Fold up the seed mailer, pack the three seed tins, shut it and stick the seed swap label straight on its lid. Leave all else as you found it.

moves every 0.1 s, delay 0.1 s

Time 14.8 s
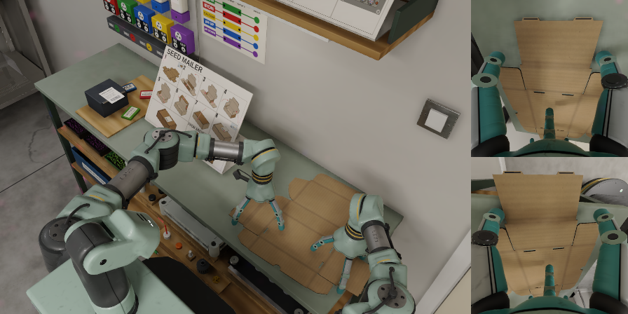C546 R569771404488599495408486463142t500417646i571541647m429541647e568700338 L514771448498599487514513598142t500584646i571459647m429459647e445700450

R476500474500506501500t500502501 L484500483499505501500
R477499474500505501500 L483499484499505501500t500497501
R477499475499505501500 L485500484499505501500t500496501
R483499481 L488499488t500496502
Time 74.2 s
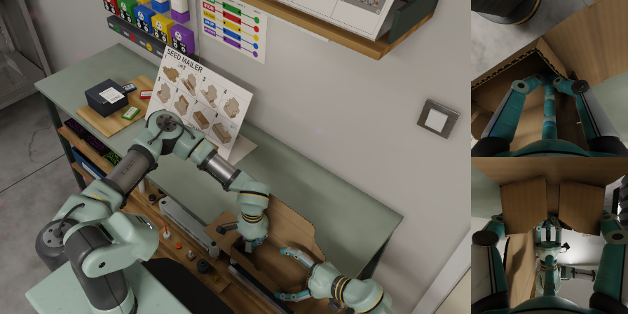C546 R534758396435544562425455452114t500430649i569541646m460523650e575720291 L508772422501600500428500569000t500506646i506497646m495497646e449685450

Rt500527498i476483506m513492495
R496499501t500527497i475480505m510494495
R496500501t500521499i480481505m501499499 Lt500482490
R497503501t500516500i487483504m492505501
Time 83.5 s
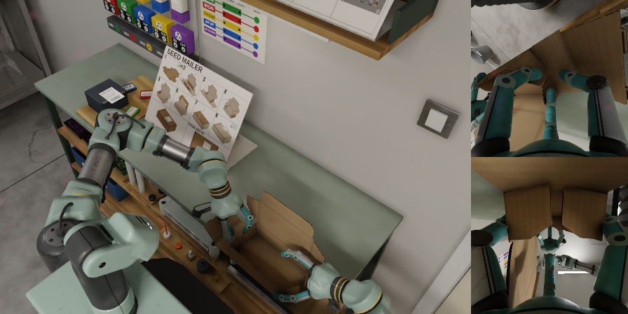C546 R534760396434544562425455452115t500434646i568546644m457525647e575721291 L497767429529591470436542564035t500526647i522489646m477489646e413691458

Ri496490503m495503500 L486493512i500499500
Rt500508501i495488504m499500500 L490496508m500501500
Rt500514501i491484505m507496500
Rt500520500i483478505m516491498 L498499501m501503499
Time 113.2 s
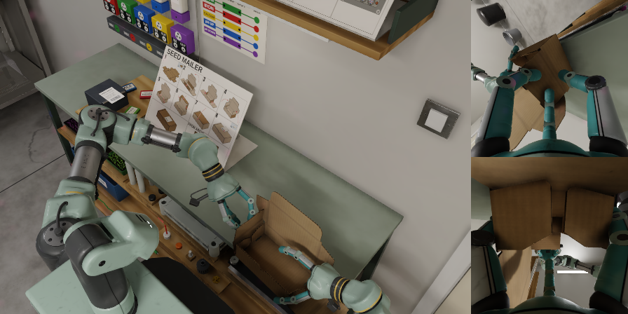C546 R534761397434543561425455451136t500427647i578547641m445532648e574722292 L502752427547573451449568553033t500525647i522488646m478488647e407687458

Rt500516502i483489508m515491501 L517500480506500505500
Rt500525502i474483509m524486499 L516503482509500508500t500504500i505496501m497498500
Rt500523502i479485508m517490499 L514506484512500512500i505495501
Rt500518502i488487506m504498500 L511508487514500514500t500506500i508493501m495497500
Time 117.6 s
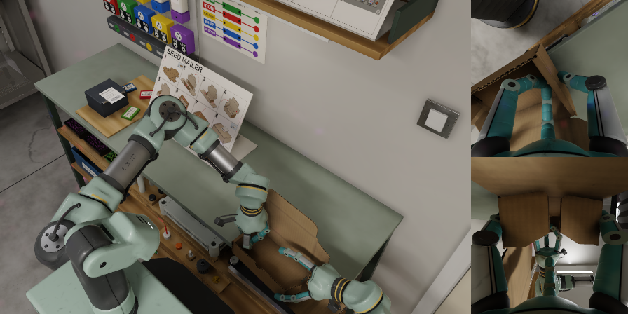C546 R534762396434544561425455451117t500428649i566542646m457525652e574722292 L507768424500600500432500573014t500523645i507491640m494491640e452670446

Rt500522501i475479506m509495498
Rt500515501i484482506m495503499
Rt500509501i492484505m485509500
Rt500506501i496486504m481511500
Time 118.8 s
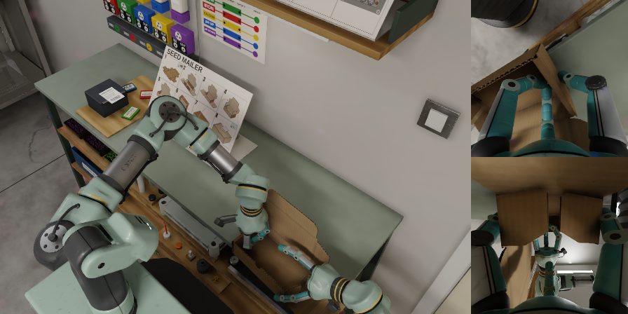C546 R534761397434543561425455451138t500425647i573542646m438536648e574722292 L507768424500600501432500573013t500523645i507491640m495491639e452670446

Rt500512503i484490506m513493503
Rt500516503i480488506m516491502
Rt500514502i484489505m510494501
Rt500509502i491492504m502499500 L498508499i491509495m508508495
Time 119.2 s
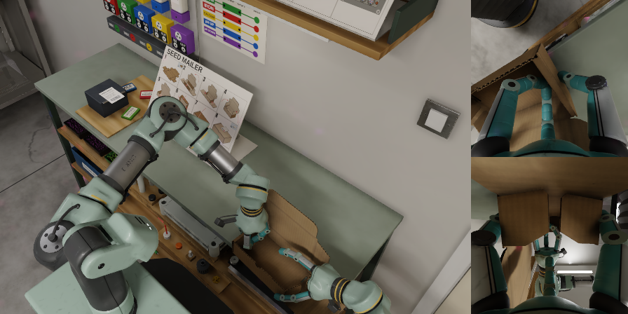C546 R534761396434544561425455451123t500427648i569542647m452528651e574722292 L507768424500600501432500573013t500523645i507491640m495491639e453670446

Rt500502500i499497501m495503499 L498502500501501501500t500488495i498505499m501504499
Rt500498500i502500500m492504500 L498498499502502503500t500499500i510498505m489497505
Rt500497500i502500500m493504500 L500500498504502504500t500508502i519492507m479494507
Ri501500500m495503500 L501504497504502504500t500510502i521492506m479492506e513505494
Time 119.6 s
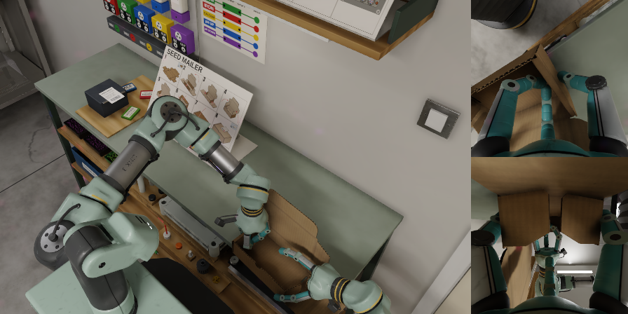C546 R534761397434543561425455451132t500424647i572544645m447531651e574722292 L507768424498600502433497574025t500525646i514488644m486488643e454670445

Ri500499500 L501507496t500509501i519494503m481494504e510512497
L500508497t500496500i500504501m498503502e504516501
L498506500499500499500t500495500i497504500m502504500
Ri499498501 L496503503497500497500t500495500m505504500
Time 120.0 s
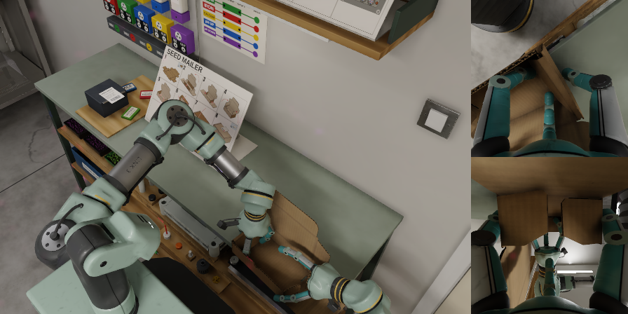C546 R534761397434543561425455451136t500423647i573545645m445532651e574722292 L508771424496600505434493575043t500529647i525485647m474485647e456673445

Ri499497501 L494501505495500495500t500501499i495504499m506503499
Ri498497501 L493499506494500494500i495504500
L492499507494500494500t500502500m505503500
Ri498498501 L493498507494500494500i495503500m505503500
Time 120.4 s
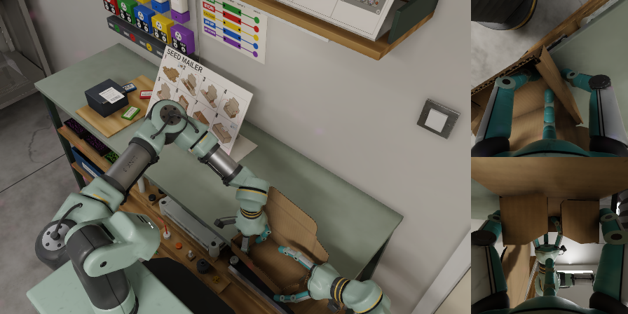C546 R534761397434543561425455451134t500423647i573543645m444532651e574722292 L506771425500600500433500575037t500530646i521487647m479487647e452674447

Li495504499
L496499502497500497500i494504499m506504499
Ri500499501 L498499500
Ri501500500 Li495503500m505504500
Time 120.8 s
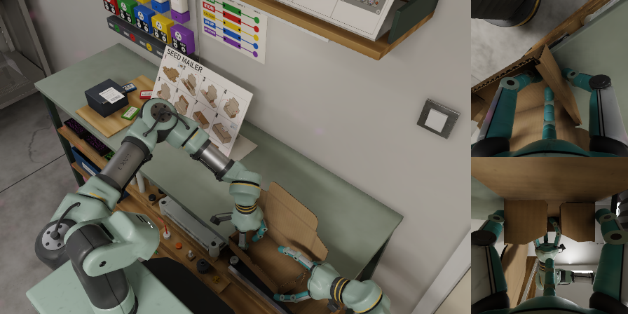C546 R534761397434543561425455451133t500423647i572542646m444532651e574722292 L505771426505600495434507575030t500531647i516490647m483490647e446676450

Ri500501500 Li495503500m505503500
Li495504500m505504500
Ri498500501 Li495504499m506504499
Ri497498501 Li494504499m506504499
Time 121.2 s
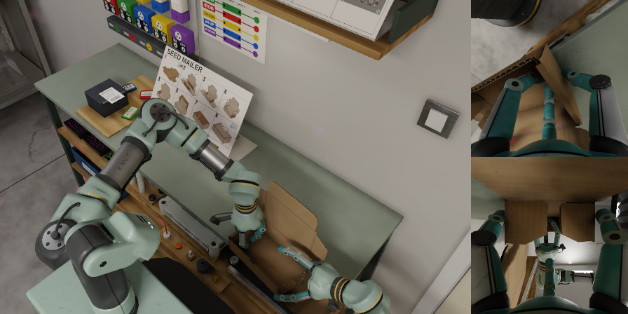C546 R534761397434543561425455451134t500423647i572543646m444532651e574722292 L505771426505600495434507574024t500531647i512492648m487492648e445676451

Rt500498500m493504499 Li494504499m507505499
Li494504499m506505499
hold
Ri498499500 Lt500485495i484511488m517511488
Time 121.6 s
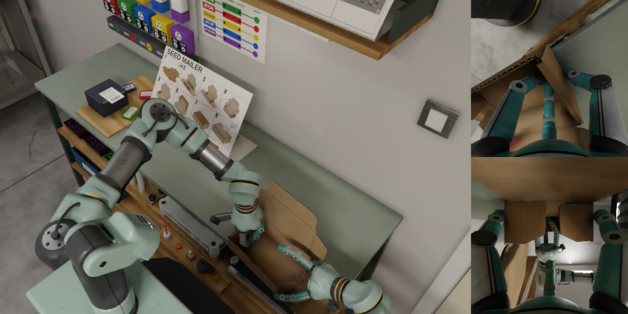C546 R534761397434543561425455451138t500421647i570541646m438536650e574722292 L505771426505600495434507574018t500533647i507494648m492494648e445676451

Rt500492497i506503497m490506496 Lt500473488i472518475m529518474
Rt500483491i514507491m482511490 Lt500465482i466521463m535521463
Rt500485492i514507491m483510490 Lt500469484i467520466m533520466
Ri508504494m488507492 Lt500478488i467515469m533515469
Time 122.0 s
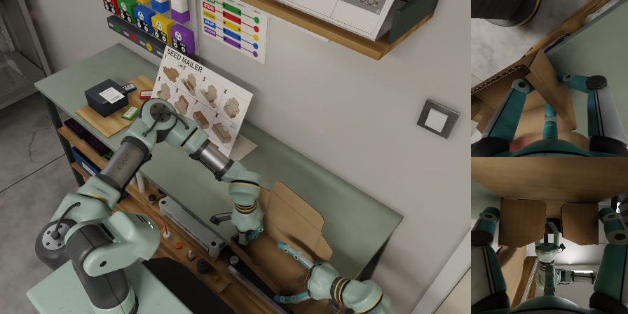C546 R534761397434543561425455451142t500409642i578545642m426543644e574722292 L505771426505600495434507574004t500520643i505501644m495501644e445676451

Rt500498498
hold
Lt500478488
hold
hold
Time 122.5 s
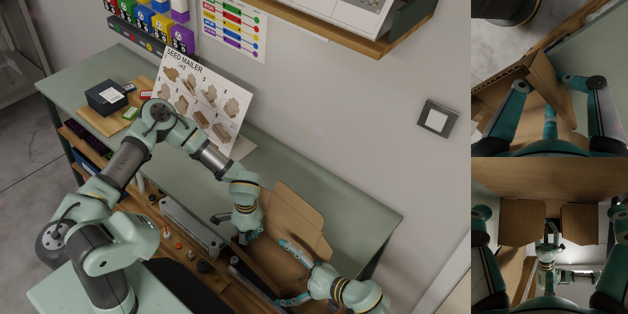C546 R534761397434543561425455451142t500405638i583548638m418548638e574722292 L505771426505600495434507574004t500520643i505501644m495501644e445676451

Ri500500501
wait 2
R498498501 L498499499500499500500
R496496502 L497499498500497500500
R495494504 L496499496500495500500
R494493505 L495499496500494500500
R494493505 L495499495500494500500
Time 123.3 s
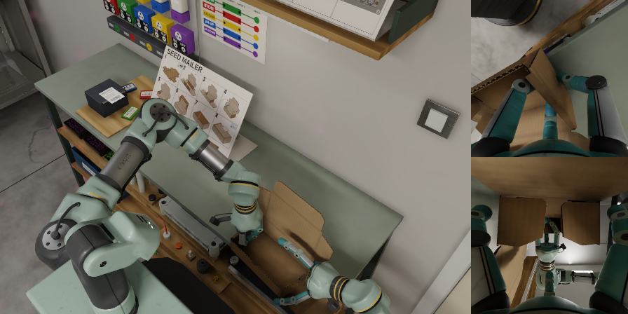C546 R533761397434543561425455451142t500405638i583548639m418548638e574722292 L505771426505600495432507573004t500520643i505501644m495501644e445676451

R494493505 L495499495500494500500
R494493505 L496499496500495500500
R494493506
L498498499
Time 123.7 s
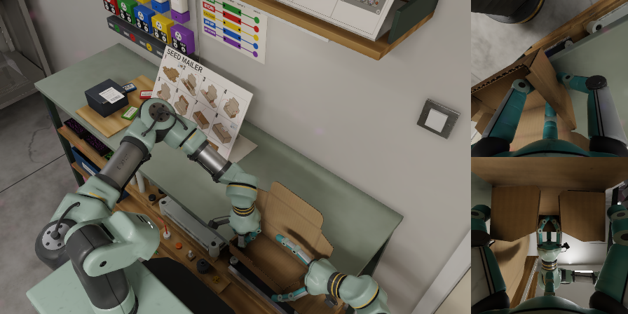C546 R532759399434543561425455451142t500405638i583548639m418548638e575721294 L504771424505600495427507568004t500520643i505501644m495501644e444676451

R496496503
hold
hold
hold
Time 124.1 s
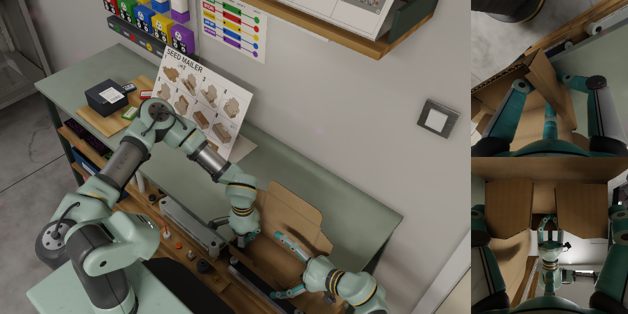C546 R531758400434543561425455451142t500404638i583548639m418548638e575721295 L503771424505600495426507567004t500520643i505501644m495501644e444676451

R500500498t500500501i494496504m504498503 L499501499t500479489i468514471m532514471
R502501497t500500501i488493508m510494507 L499503499t500481491i470513474m530513474
R504502495t500501500m510494507 L499504499t500483492i472512477m528512477
R505501495t500501500i496498502m509494505 Lt500484492i473512478m527512478
R505501495i503502498m509495503 Lt500484493i474511479m526511479
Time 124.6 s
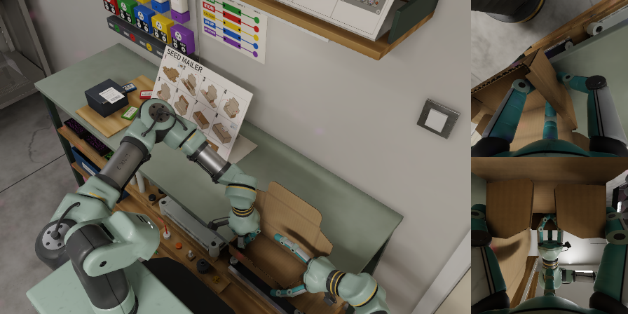C546 R532759399434543561425455451142t500404638i573542645m427543645e575721294 L503772424506600495426507567004t500521643i505501644m495501644e444677451

R504501495m507496501 Lt500485493i475511480m526511480
R502502496m506497501 Lm525511480
R501502498t500506503i494497503m506497502 Li475511481m525511481
Rt500515508i481489508m517490504 L499502500t500486493
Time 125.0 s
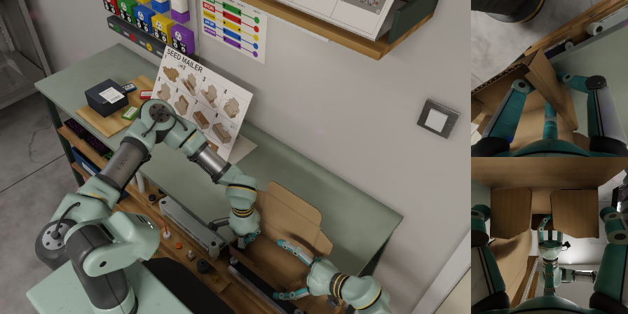C546 R533759398434543561425455451142t500404638i577545643m435537647e575721293 L503772424505600495426507567004t500521644i505501644m495501644e444677451

Rt500510507i494497504m501499500 L499504500i476510481
Rt500508504i495497500 L499506500
Ri492495502m502499499 L499507500t500486494
Rt500514505i478486505m518490502 L499509500i476510482m524510481
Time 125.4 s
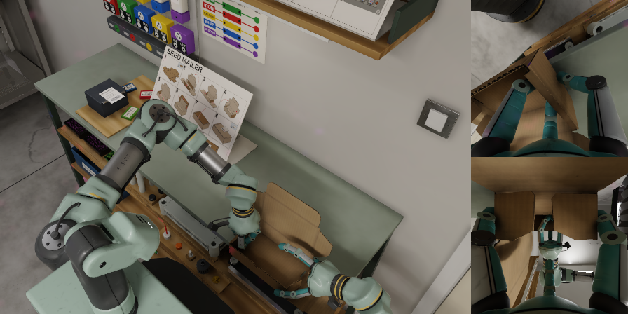C546 R534760398434543561425455451140t500413644i568540647m441534648e575721293 L503772424505600496426507567004t500521643i505501644m495501645e445677451

Rt500523506i468480504m531482500 L499511500
Ri471481503 Lm524510482
Rt500528505i469479497m520488494
Rt500522503i476480498m504497497
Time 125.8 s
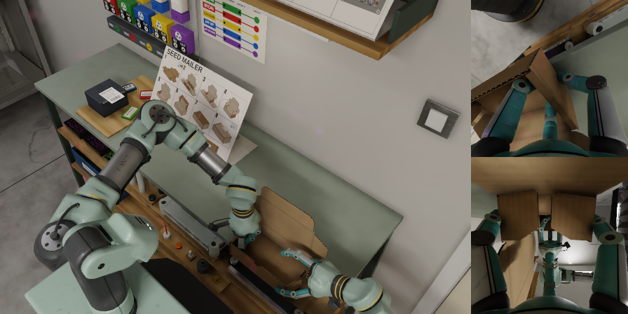C546 R534760397434544561425456451109t500421646i558538649m466520649e575721293 L504773424505600496426507567004t500521643i505501644m495501644e445678451

Rt500516503i484481499m493504500
Rt500511502i489482500m486509502
Rt500509503i492483501m486509502
Rt499509503i494486501m488507500
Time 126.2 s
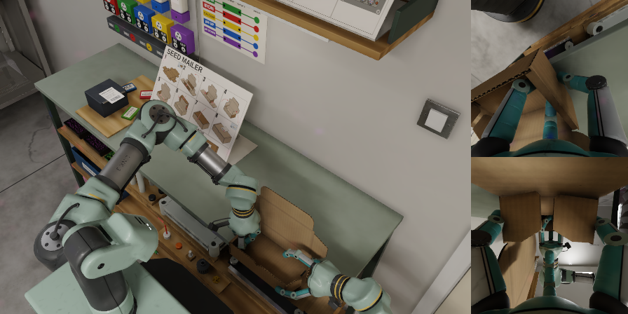C546 R534760398435544562424456451113t500420645i559539647m463521647e575721293 L504773424505600496426507567004t500521643i505501644m495501644e445678451

Rt500509503i494489501m491505500
R496500501t500508503i495492501m493504499 Lt500493497i487505492m513505492
R497502501i495493501m495503500 Lt500501500i499500500m501500500
R497503501i496493501 L498508500t500501500i501499500m499499500
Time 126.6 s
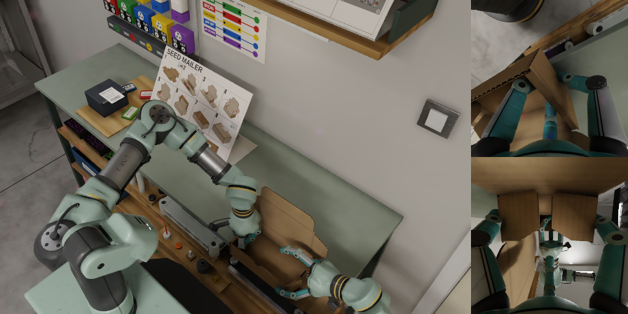C546 R534760398435544562424456452122t500419645i560538646m453527647e575721293 L504773424505600496426507567005t500521643i505501644m495501644e445678451

Ri496494501m497501500 L497502500t500502500i502498500m497498500
Rt500507502 L497498500t500502500i503497501m496497501
R496500500 Lt500506501i509493502m491493502
Ri496494501 Lt500509502i515488503m485488503
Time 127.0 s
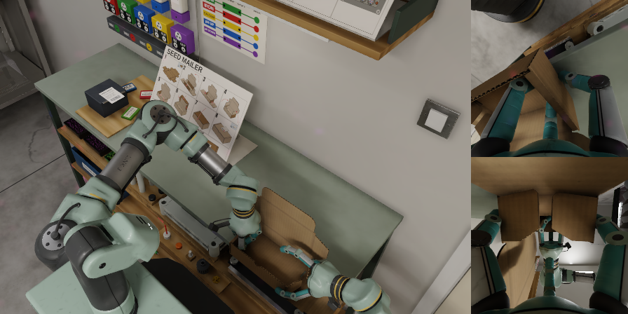C546 R534761398434543562425455452124t500420645i561538646m449529647e574722293 L504773424505600496427507567010t500525644i507500643m493500643e445678451

Lt500506502i516487503m484486503
Rm499501500 Li514488503m485487503
Li511491502m489491502
Lt500501501i508493501m492494501
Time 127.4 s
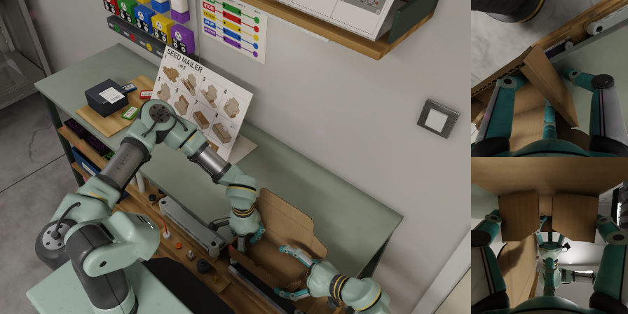C546 R534761398434544561425455451125t500420645i561539646m449529647e574722293 L503772424505600495426507567037t500532646i520489646m479488646e444677451

Lt500499501
Li506496501m495497501
hold
Li504499501m497500501
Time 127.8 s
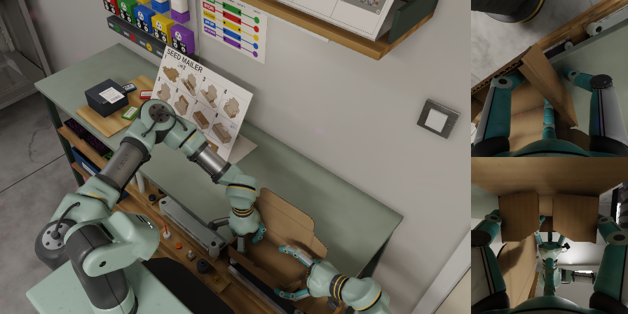C546 R534761398434544561425455451125t500420645i562539646m448530647e574722293 L503772425505600496426507567044t500531647i524484646m476484646e444677451

Li503500501
Lt500501500i503501502m498501501
Li502501502m499502501
Li501502502
Lt500499500m500502501
Lt500496500i501501501m501502501
Lt500494500m502502500
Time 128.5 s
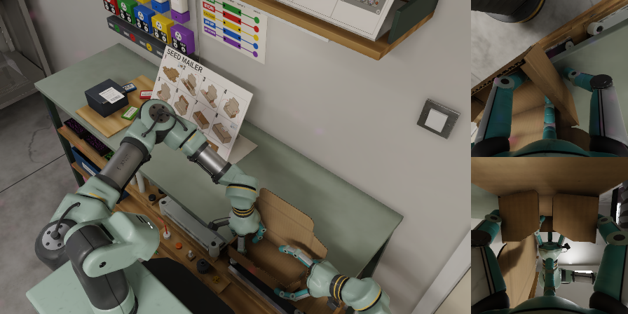C546 R534761398434544561425455451125t500421645i562539646m448530647e574722293 L504772424505600495427507567043t500532647i524486647m475486647e444677451

L498498500t500494500i500501500m502502500
L498484500m503502499
L498468500
R498500499500501500500 L499453500i498501499e494469497
